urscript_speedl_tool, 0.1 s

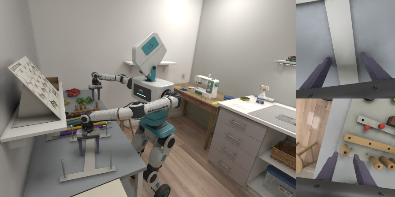R -513 604 1490, 0 100 0, -77 0 -64, 44. L -332 694 787, 0 100 0, -95 0 -32, 85. Base. Camera 709, 2 35 94, 100 -7 0

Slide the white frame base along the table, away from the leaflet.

speedl(in_tool([0.000, 0.000, 0.000, 0.00, 0.00, 0.00]), a=5) # right
rq_move(167) # right
speedl(in_tool([0.000, 0.000, 0.000, 0.00, 0.00, 0.00]), a=5) # left
rq_move(166) # left
set_base([0.000, 0.000, 0.00])
